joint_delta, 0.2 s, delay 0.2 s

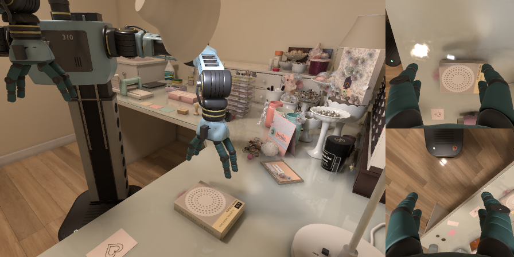R joints 102 5 -84 87 101 -98 -7, 407 63 287, 0 0 -100, 0 100 0, 112, tips 19 -66 131, 19 66 131, -19 66 131, -19 -66 131. L joints 79 71 -89 74 -91 80 48, 486 501 108, 0 0 -100, 71 71 0, 112, tips 19 66 131, 19 -66 131, -19 -66 131, -19 66 131. Torso joints 675. Camera 981 390 435, -91 10 -41, 11 99 1

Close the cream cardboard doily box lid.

done
